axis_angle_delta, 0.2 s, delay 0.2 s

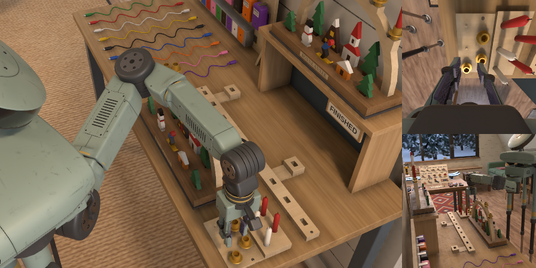R 501 -240 86, 0 1 -100, 92 -38 0, 35. Base. Camera -19 -601 1004, 54 49 -69, 68 -74 1

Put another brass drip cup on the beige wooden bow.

position: -1.6 -2.4 -2.2; rotation: -0.97 0.18 -0.15 0.5
base: 0.0 0.0 0.0
